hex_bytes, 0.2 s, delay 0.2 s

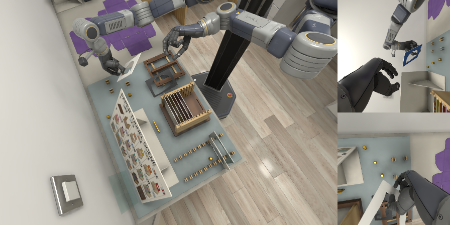R -231 650 425, 71 67 -20, -65 74 18, 12, tips 18 27 107, 18 64 108, 6 45 64, -10 42 58, -22 41 52. L 2 501 412, -47 53 -70, 88 37 -31, 18, tips 15 -30 124, 24 -63 125, 6 -63 125, -10 -40 66, -21 -39 59. Base. Camera 813, -1 94 33, 100 1 0

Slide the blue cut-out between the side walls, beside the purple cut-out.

7B75ED93E9BA8829C1FFF8008008008008008008008008008008008008008008007DE75F86D88A755894CEA800800800800800800800800800800800800800800800800800800
